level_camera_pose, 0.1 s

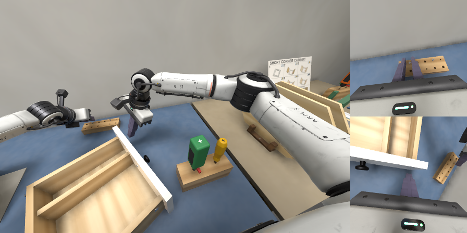R -192 382 345, -37 93 0, -66 -26 70, 0. L -453 404 466, -20 70 69, 96 -1 28, 19. Base. Camera 471, 0 64 77, 100 0 0
R452596336463593500434474570000 L387601366480570569596499528019 B500500500

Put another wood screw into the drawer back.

L387604367480569569596499528019
